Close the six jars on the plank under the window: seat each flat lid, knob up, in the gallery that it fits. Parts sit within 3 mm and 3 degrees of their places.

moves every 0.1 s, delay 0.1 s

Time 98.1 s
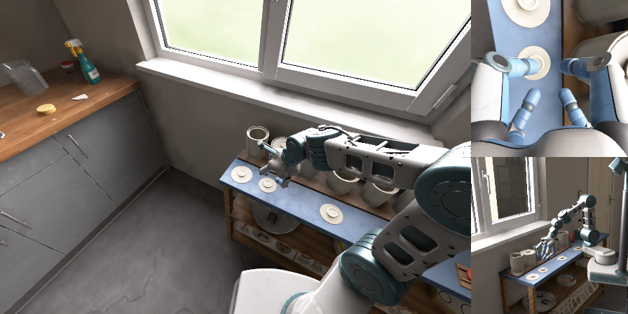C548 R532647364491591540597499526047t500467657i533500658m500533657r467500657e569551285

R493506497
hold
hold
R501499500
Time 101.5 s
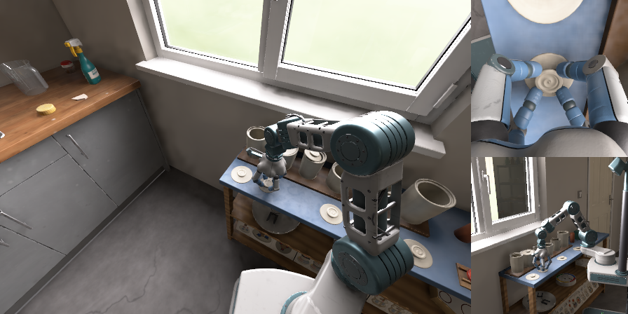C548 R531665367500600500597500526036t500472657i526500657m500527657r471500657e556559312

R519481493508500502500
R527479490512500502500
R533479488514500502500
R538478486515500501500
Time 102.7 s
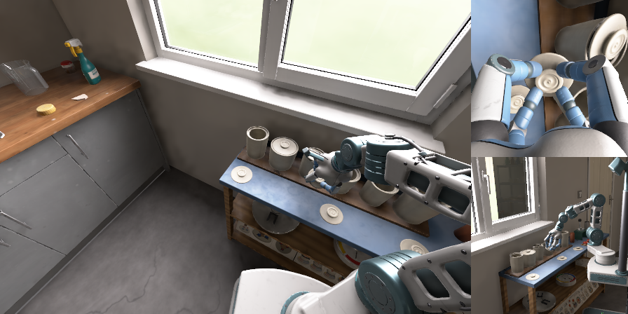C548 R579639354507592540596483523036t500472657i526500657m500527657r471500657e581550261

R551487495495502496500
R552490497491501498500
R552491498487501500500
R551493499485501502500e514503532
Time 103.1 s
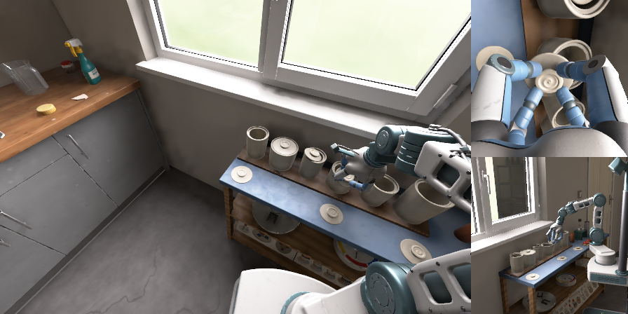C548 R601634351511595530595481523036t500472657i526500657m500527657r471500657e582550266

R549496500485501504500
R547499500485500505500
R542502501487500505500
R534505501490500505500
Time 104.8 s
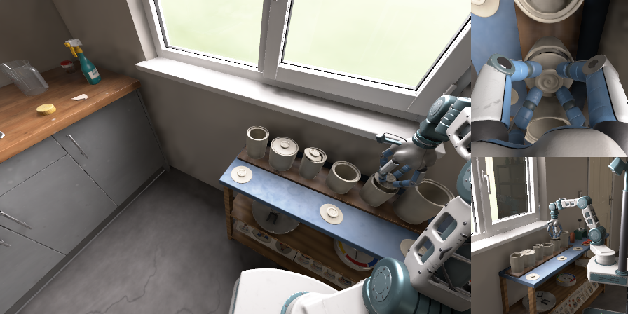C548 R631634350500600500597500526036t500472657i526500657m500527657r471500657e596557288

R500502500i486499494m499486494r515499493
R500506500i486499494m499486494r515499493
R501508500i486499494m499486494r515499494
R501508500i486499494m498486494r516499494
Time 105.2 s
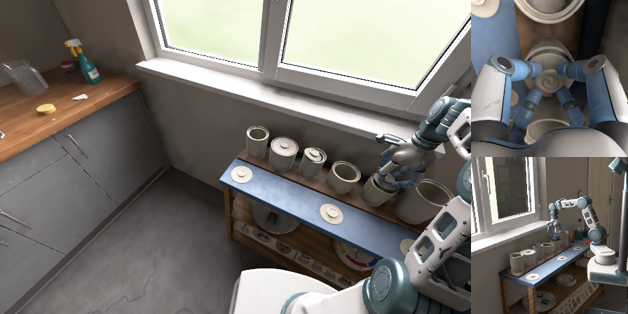C548 R631636350500600500597500526036t500472657i526500657m500527657r471500657e596557288

R500508499i486499494m498486494r515499494
R499508499i486499494m498486494r516499494
R500506500i486499494m498486494r515499494
Ri486499494m498486494r515499494
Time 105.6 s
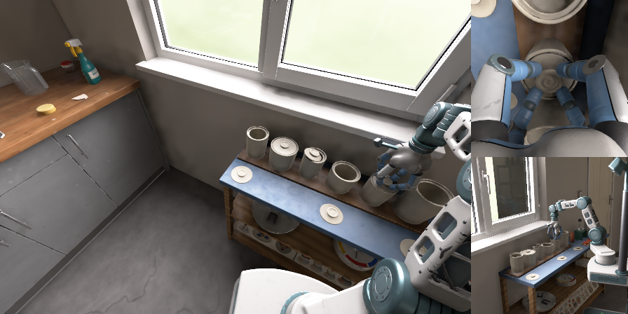C548 R631640349500600500597500526036t500472657i526500657m500527657r471500657e597557289

Ri486499494m498486494r516499494
Ri486499494m498486494r516499494
Ri486499494m498486494r516499494
Rt500504498i493500497m499493497r508500497
Rt500500499i499500500m500499500r500500499
Rt500498500i502500500m500502500r498500500
Rt500497500i504500500m500504500r496500500
hold
Rt500498500
R500496500
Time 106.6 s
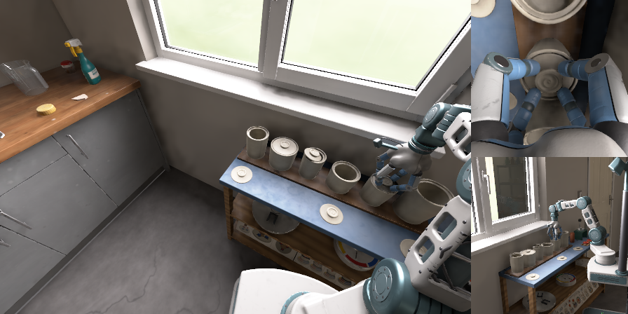C548 R631639350500600500597500526044t500468657i530500657m500531657r467500657e597557289

R500489500
R498485495502500499500i503500500m500501500
R495486486505500496500
R493489476509500494500t500499500m500501500
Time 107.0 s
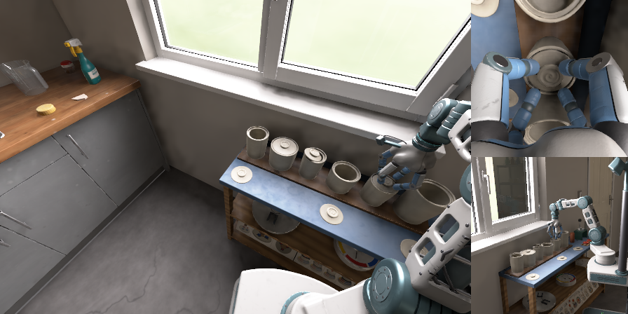C548 R630634347502600503597497526045t500468657i532500657m500532657r467500657e594555283

R493493468511500492500
R496499461512500490500t500499500
R499506457512500490500t500499500m500501500
R504511454510501490500t500500501
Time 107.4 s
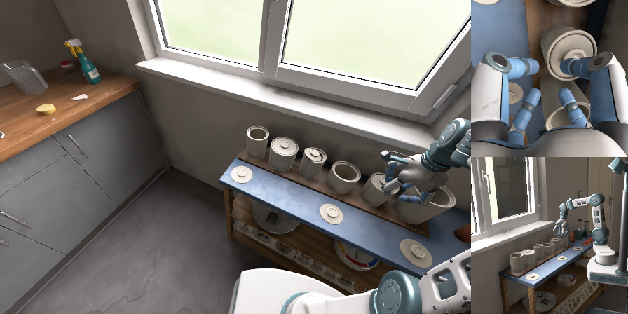C548 R629634332517596521595479524047t500467657i533500657m500533657r467500657e585550258

R509515453508501490500
R513517454505500491500e489501458
R516518455501500493500
R518519457497501496500
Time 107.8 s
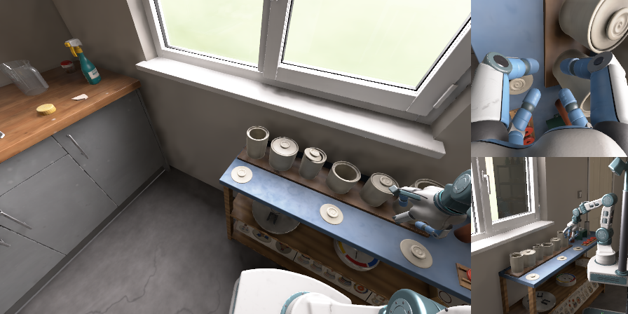C547 R634641312530591528591464521048t500467658i533500657m500533657r467500657e579551240

R519518462496501497500e502499489
R518516466497501498500e505499491
R515513471497501498500e504499494
R510509482e503500497
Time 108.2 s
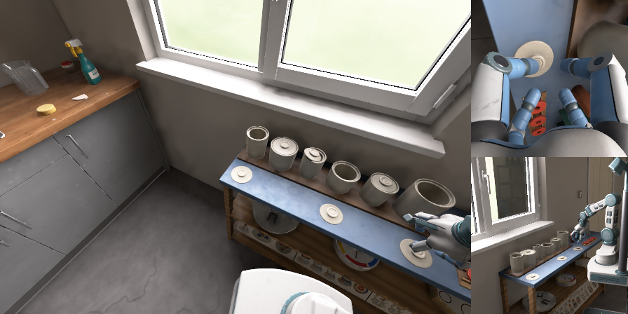C548 R641648297533592523590462522048t500467658i533500657m500533657r467500657e580550236

R504504492
hold
hold
hold
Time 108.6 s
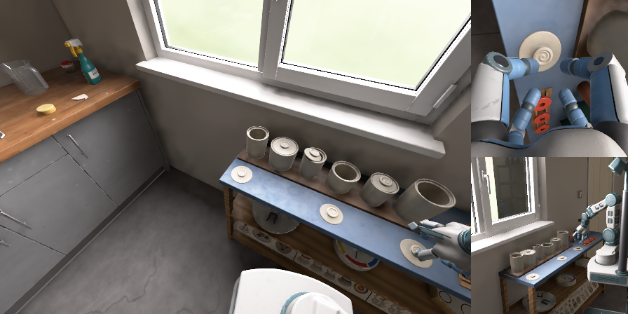C548 R642649295534592522590462522048t500467658i533500657m500533657r467500657e580550235

R502504502497500503500
R503509503495500508500
R504512505493500511500
R504512506491500513500
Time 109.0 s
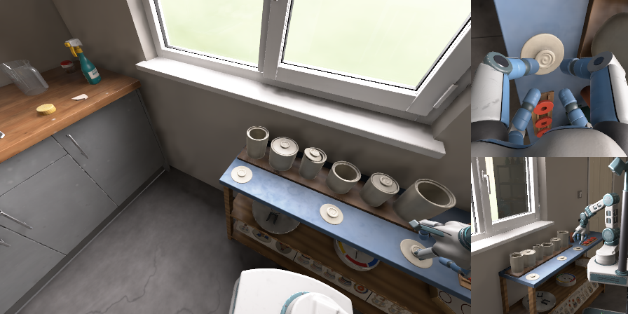C548 R643652296524596516593472524048t500467658i533500657m500534657r467500657e585551242

R505514507490500514500
R505517507491500514500
R505519505492500512500
R504520503494500509500
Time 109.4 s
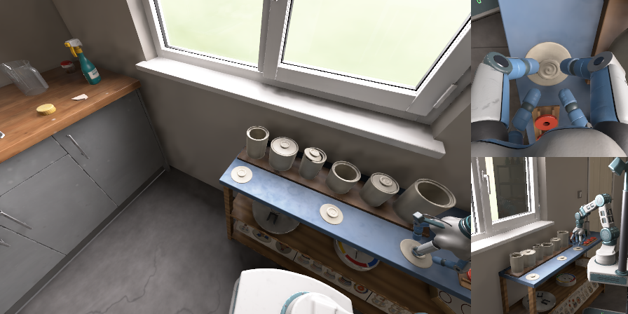C548 R645659298504600503596495526048t500467658i533500657m500534657r467500657e598554255

R502518502497500505500
R500514501
R499509501
R499507500
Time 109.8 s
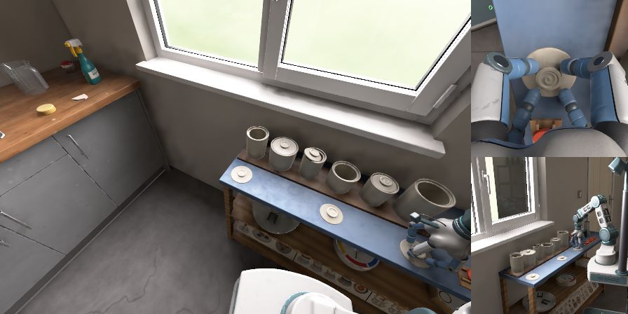C548 R645666299500600500597500526048t500467658i533500657m500534657r467500657e603557260

R500504500
hold
Rt500499500
hold
Rt500505500i496500500m500496500r504500500
hold
Rt500505500r504500500
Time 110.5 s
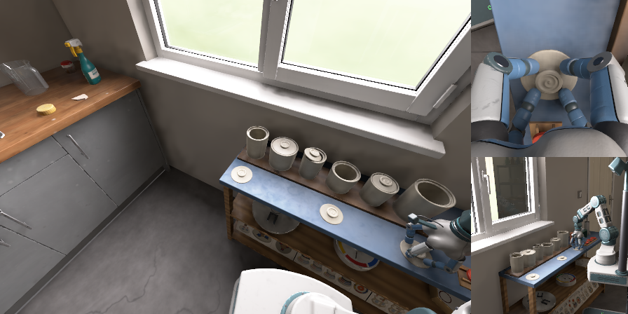C548 R645666299500600500597500526042t500470658i531500657m500531657r469500657e603557260

Rt500505500i496500500m500496500r499500500
Rt500501500i496500500m500496500
Rm500501500
Ri496500501
Rt500505498i496500498m500494498r506500498
Rt500509497i491500496m500487496r512500496
Rt500512495i486500493m500483493r516500494
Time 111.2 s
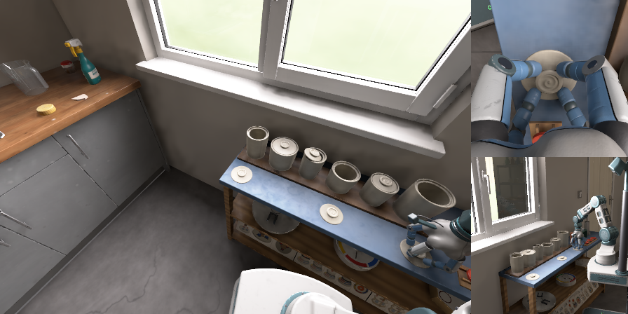C548 R645666299500600500597500526036t500473657i526500657m500529657r470500657e603557260

R500499500t500511496i487500494m500485494
R500494500m500485494
R499486501t500510496
R493479507502500497500
R486476513505500493500
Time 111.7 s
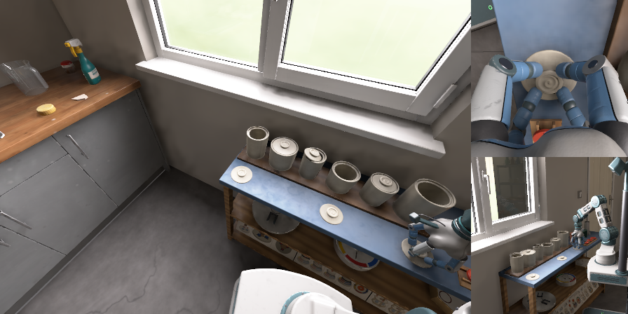C548 R645663299501600501597499526036t500474657i525500657m500529657r470500657e600555258

R479473519507500491500
R475471524510500490500
R472470528512500490500
R469470531512500491500
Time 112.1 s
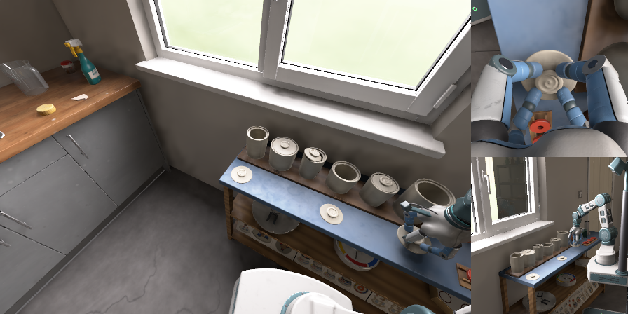C548 R636651308515598513595482525036t500474657i525500657m500529657r470500657e587551249

R469472533512500493500
R471475536511499495500
R472479538508499500500
R473482542503499504500
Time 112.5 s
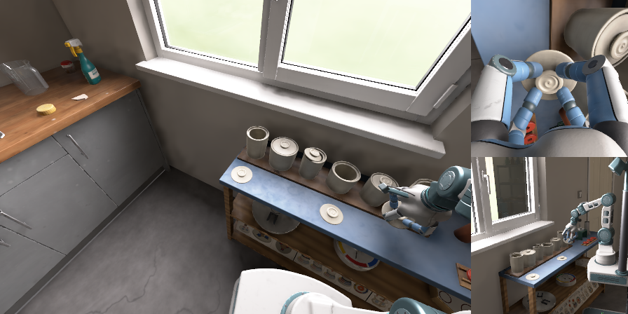C548 R623639324524593529593469521036t500474657i525500656m500529657r470500657e582550245

R474486545497499507500
R475490547492499509500
R478494548489499510500e511505560
R480498546487500509500
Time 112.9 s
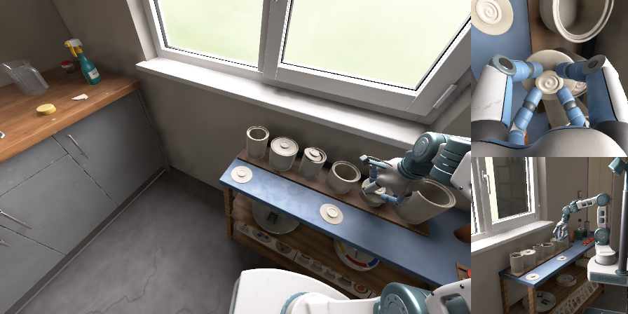C548 R612634343513596523595481524036t500474657i525500656m500529657r470500657e586551265

R482503542487500508500
R485505540488500507500
R490507533490500505500
R493508525493500502500
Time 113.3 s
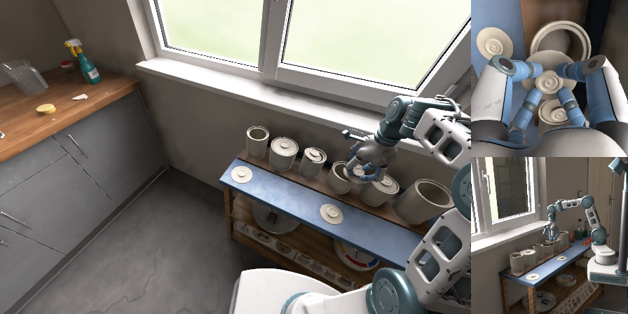C548 R605635360501600504597498525036t500474657i525500656m500529657r470500657e588557291

R496506514
R498502504500500500500
R500499499
R500499500
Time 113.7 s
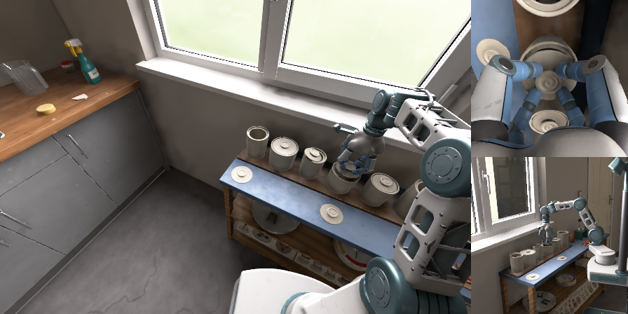C548 R603637365500600500597500525036t500474657i525500656m500529657r470500657e588558296

R500500501
R500503500
R499506500
R499508500
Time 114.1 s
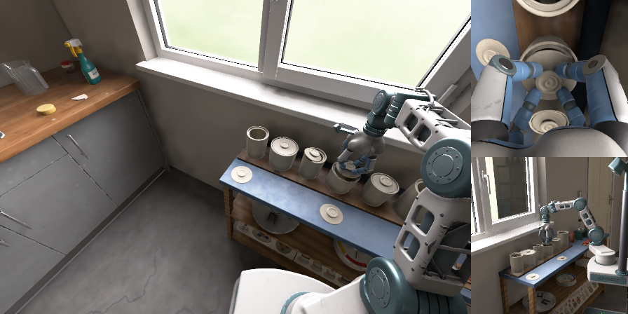C548 R603638365500600500597500526036t500474657i525500656m500529657r470500657e588559296

R499508500i488499495m500484494r514499495
R500508500i488499495r514499495
R500507500i488499495r514499495
R500504500i488499495r514499495
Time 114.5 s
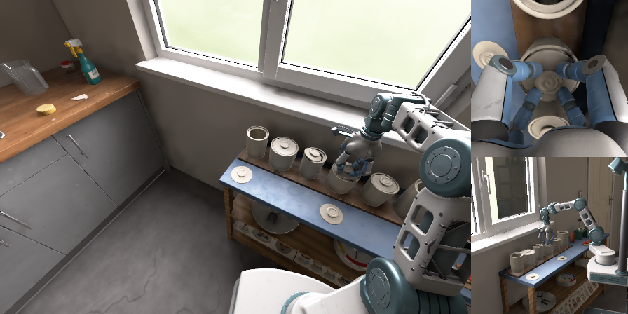C548 R603641365500600500597500526036t500474657i525500657m500528657r470500657e588559297

Ri488499494r514499494
Ri488498494r514499494
Ri488498494r514498494
Rt500509497i488498495r514498495
Ri488498495r514498495
Ri488498495r514498495
R501501500i488498494r514498494
Ri488498494r514498494
Ri488498494r514498494
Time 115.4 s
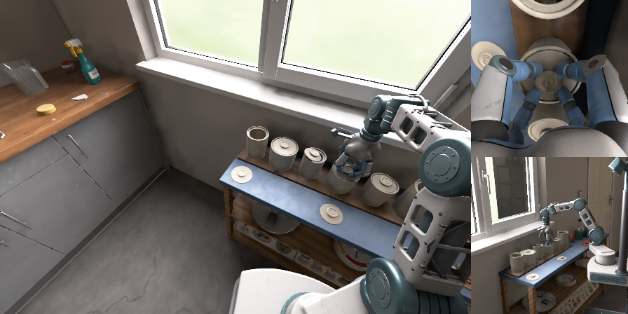C548 R603642365500600500597500526036t500473657i526500656m500528657r470500657e588559297

Ri488498495r514498494
Ri488498495r514498494
Rt500505499i494499498m500492497r507499498
Rt500501500i500500499m500501500r499500500
Rt500498500i502500500m500502500r498500500
Rt500496500i504500500m500504500r496500500
Rt500496500
Rm500503500
Rt500497500
Rm500502500
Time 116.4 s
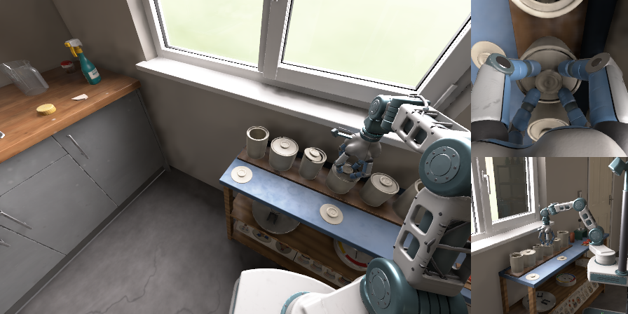C548 R604642365500600500597500526044t500469657i530500657m500533657r466500657e588559297

R499497499
R500490499t500498500m500502500r499500500
R495484502501500500500t500498500i501500500m500500501r501500500
R486481505503500500500i502500500m500499500
R476480508505499500500m500499500
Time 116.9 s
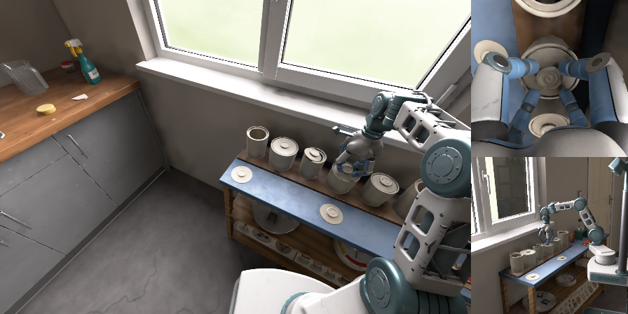C548 R602637366500600501597500525048t500467657i531500657m500534657r466500657e587558295

R470480511507500499500i502500501
R468481513508500499500
R466481515509500499500
R466481516509500500500i501500500
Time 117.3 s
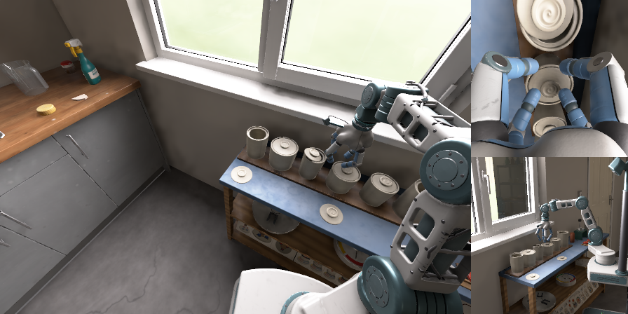C548 R589629371501599512597496526048t500466657i533500657m500533657r467500657e582555292

R467483516509500500500
R470486514508500499500
R475488511506500499500
R483492508504500500500
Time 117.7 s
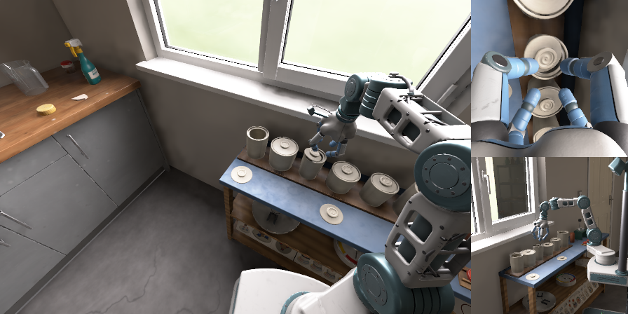C548 R576622378503597524597491525048t500466657i534500657m500533657r467500657e577553291

R493496504
R498499501
hold
hold
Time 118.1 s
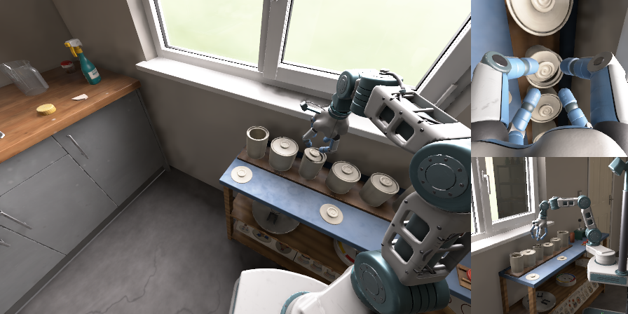C548 R573620380503596526597491524048t500466657i534500657m500533657r467500657e576553291

R502504501497499503500
R504508502494499506500e510509513
R506511503492499509500e515512520
R507513502490499512500e517513528
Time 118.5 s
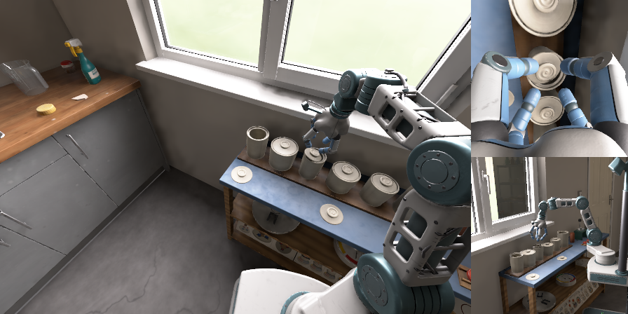C548 R573623380495598519597500526048t500466657i534500657m500533657r467500657e580556296

R507514503489498513500e518514536
R508515503489498512500
R508513502490499510500
R505511501492499509500
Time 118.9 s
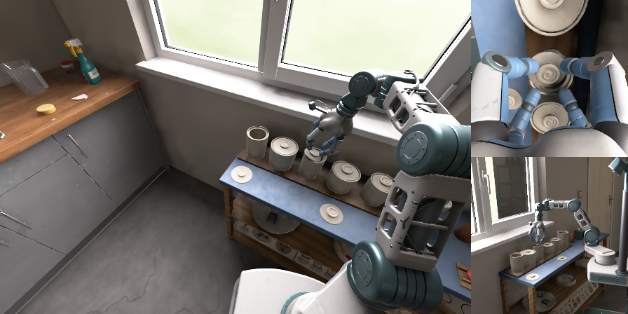C548 R576628381479598504595519526048t500466657i534500657m500533657r467500657e586562312

hold
hold
R500500498
hold
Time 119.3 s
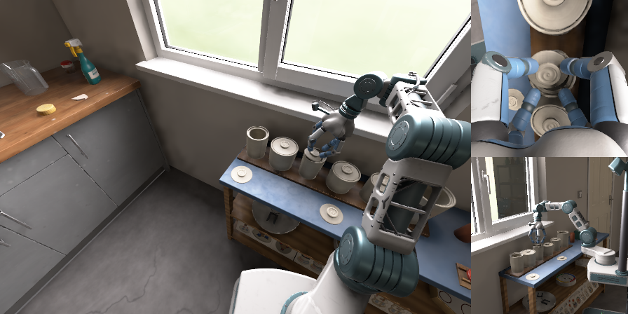C548 R577630381474597501593525526048t500466657i534500657m500533657r467500657e586563317

hold
R499504500500500501500
R497508500
R497509499
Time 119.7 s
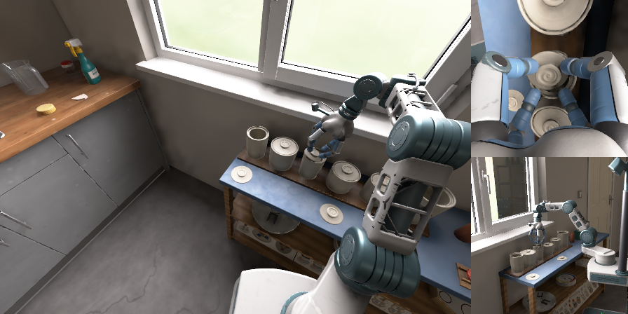C548 R576632381473596501593526526048t500466657i534500657m500533657r467500657e587563316

R498508499
R498506500
R499505500
R499503500
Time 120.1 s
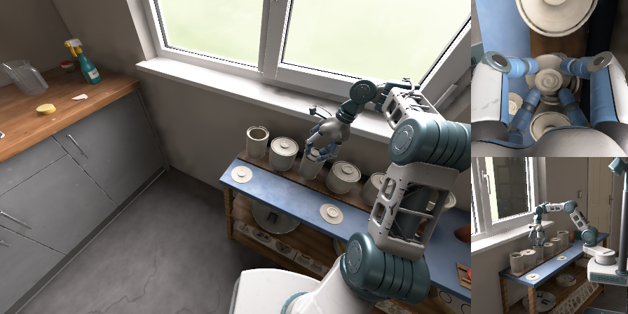C548 R575634381473596501593525526048t500466657i534500657m500533657r467500657e587564315

Rr499500501
Rt500500501
Ri499500500m500499500
Rt500504499i493500498m500493498r505500499
Rt500508497i487500496m500487496r512500496
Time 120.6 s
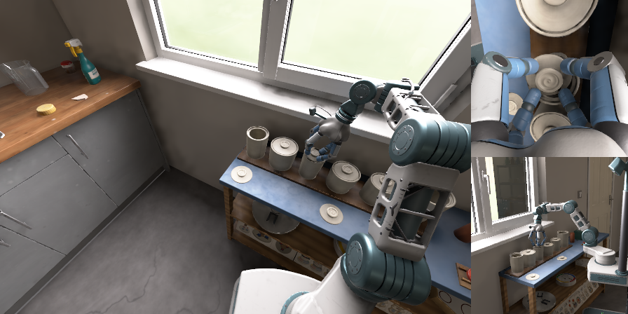C548 R575634381473596501593525526048t500466658i533500657m500533657r468500657e587564315

R499501500t500510496i484500494m500484494r515500494
R499495500
R500489500500500499500r511500496
R501489501500500496500m500490496
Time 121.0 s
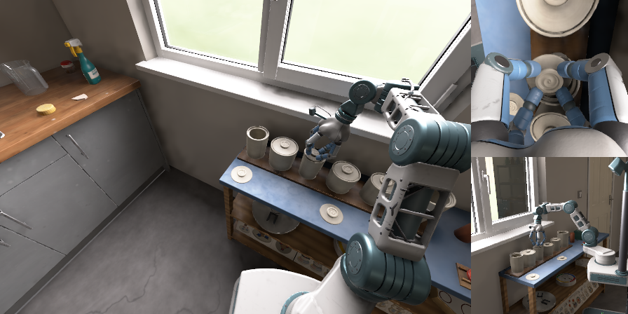C548 R575633381474596501593525526037t500471656i528500656m500527655r472500655e586563315

R501493501500500492500e497500494
R501496501500500488500
R502498501500500485500
R501499501500500486500
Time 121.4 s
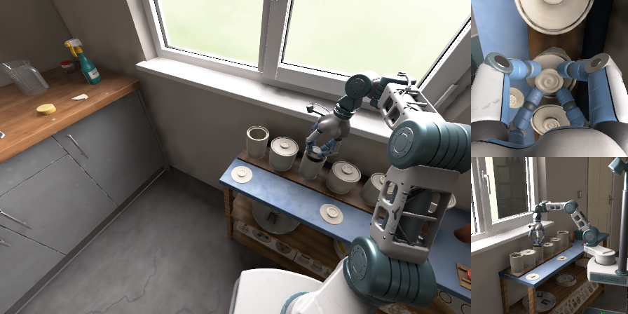C548 R576631381487599500596513526037t500471656i528500656m500527655r472500656e584565312

R500499500500500489500
R499499499
R497500498
R499500500501500499500
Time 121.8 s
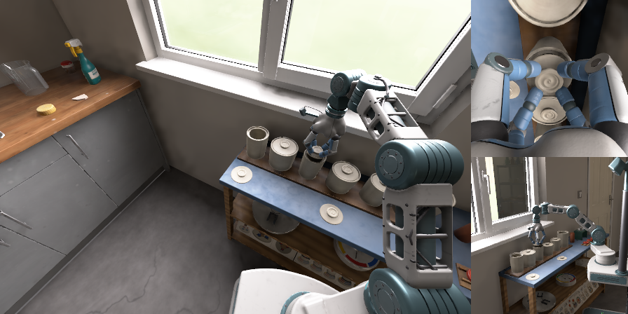C548 R576631381499600500597501526037t500471656i528500656m500527655r472500656e582572310

hold
hold
R501503500
R502507499
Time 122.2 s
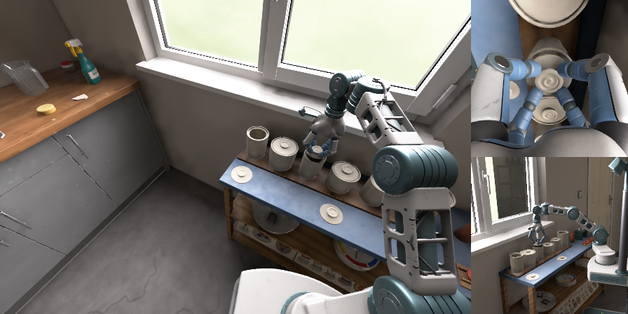C548 R576631381500600500597500526037t500471656i528500656m500527655r472500656e582575310

R502508499
R501508499
R500508500
R500507500
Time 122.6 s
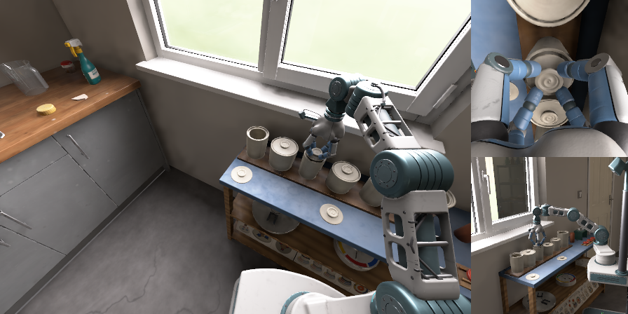C548 R577635381500600500597500526037t500471656i528500656m500527655r472500656e583579310

R500504500
hold
R500501500
hold
Rt500504499i491500497m500492497r508500497
Rt500501500i497500499m500497499r503500499
Rt500499500i501500500m500501500r499500500
hold
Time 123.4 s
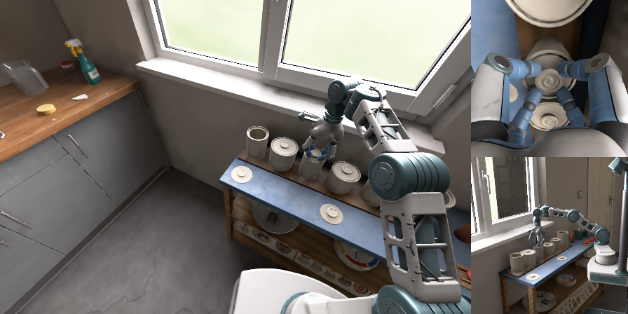C548 R577636381500600500597500526040t500470656i529500656m500528656r471500656e583580310

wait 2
R500499500t500499500i501500500m500501500r499500500
R500497500
Rt500499500i501500500r499500500
hold
Ri502500500m500503500r498500500
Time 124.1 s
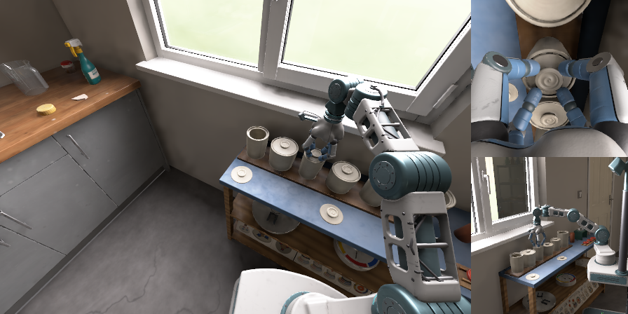C548 R577635381500600500597500526043t500468656i531500656m500530656r469500656e583579309

Rt500498501i503500501m500504501r497500501
Ri503500501m500505501r496500501
Rt500497501i503500501
Rr498500501
Rm500501501e496499498
R500499500m500501501r499500501
R499493500t500503499i496500499m500496499r504500499
